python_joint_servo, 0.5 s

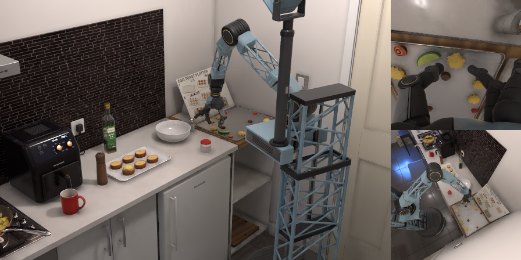R joints -21 50 -20 100 28 34 -38, 740 73 52, 1 0 -100, 92 38 1, 56, tips 0 -41 176, 30 125 156, 0 39 178, -30 125 157. Torso joints 654. Camera -1778 1578 1354, 80 -43 -42, -48 -88 0
arm.servo_j([-0.365, 0.870, -0.352, 1.746, 0.486, 0.602, -0.666])
arm.gripper.move(0.056)
arm.move_thumb(0.000, -0.041, 0.176)
arm.move_index(0.030, 0.125, 0.156)
arm.move_middle(0.000, 0.039, 0.178)
arm.move_ring(-0.030, 0.125, 0.157)
torso.move(0.654)

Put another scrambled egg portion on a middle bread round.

arm.servo_j([-0.368, 0.879, -0.344, 1.752, 0.490, 0.586, -0.663])
arm.move_middle(0.000, 0.038, 0.178)
